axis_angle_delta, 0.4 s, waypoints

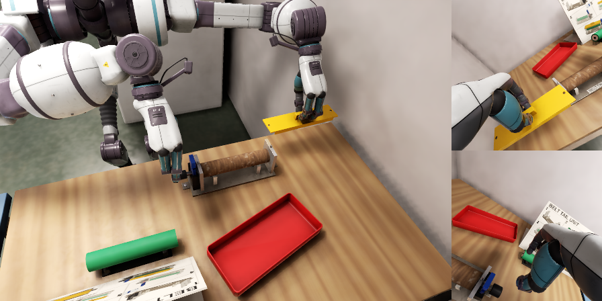R 741 175 182, 1 0 -100, 100 4 1, 39, tips 21 17 153, 22 98 154, 8 54 93. L 602 591 151, 1 -1 -100, -100 -5 -1, 8, tips 21 -44 153, 28 -72 154, 5 -71 154. Base. Camera 1180 176 717, -63 19 -75, 25 97 3

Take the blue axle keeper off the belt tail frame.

right position: -5.1 4.9 -2.6; rotation: -0.01 0.16 0.99 1.3; gripper: 3.9; thumb: 0.0 0.0 0.0; index: 0.0 0.0 0.0; middle: 0.0 0.0 0.1
left position: -0.8 2.8 -8.5; rotation: 0.64 0.21 -0.74 0.5; gripper: 0.0; thumb: 0.2 -2.7 -1.0; index: 0.0 1.8 -0.7; middle: 0.2 1.1 -0.6
base: 0.0 0.0 0.0
